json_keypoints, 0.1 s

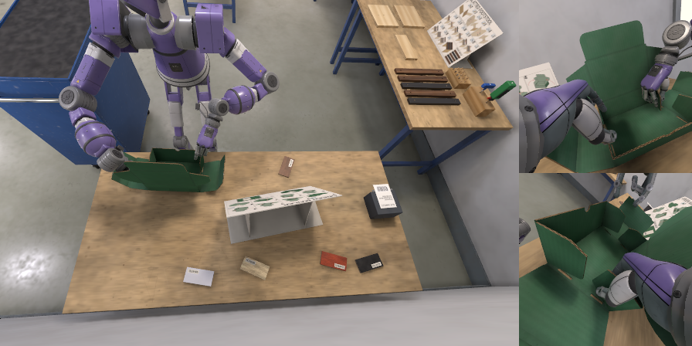R 542 -113 23, 7 -9 -99, 1 100 -9, 0, tips 25 45 121, 21 56 127, 3 47 122, -11 43 119. L 461 98 125, 24 -41 -88, -94 11 -31, 27, tips 15 -18 124, 15 -76 125, 7 -44 74, -10 -41 66. Base. Camera 1019 259 1039, -44 10 -89, 8 99 8
{"right": {"points": [534.2, -102.1, 142.1, 542.4, -123.0, 23.8, 542.5, -103.1, 22.0], "thumb": [24.9, 45.0, 121.1], "index": [20.7, 55.5, 127.0], "middle": [2.7, 47.2, 121.6], "ring": [-11.1, 43.3, 119.1]}, "left": {"points": [431.5, 147.0, 230.5, 438.7, 101.1, 117.4, 483.0, 95.7, 132.2], "thumb": [14.9, -17.9, 124.2], "index": [14.9, -75.9, 125.1], "middle": [6.6, -43.9, 74.5], "ring": [-10.2, -40.7, 66.4]}, "base": [0.0, 0.0, 0.000]}

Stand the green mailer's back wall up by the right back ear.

{"right": {"points": [535.6, -104.9, 132.4, 541.8, -127.3, 14.2, 542.0, -107.4, 12.2], "thumb": [21.1, 76.7, 100.4], "index": [18.1, 23.4, 110.7], "middle": [4.4, 41.0, 118.6]}, "left": {"points": [431.7, 146.6, 221.3, 439.6, 100.4, 108.4, 483.8, 95.8, 123.1], "thumb": [14.7, -18.5, 124.3], "middle": [6.6, -43.9, 74.6], "ring": [-10.2, -40.7, 66.5]}}
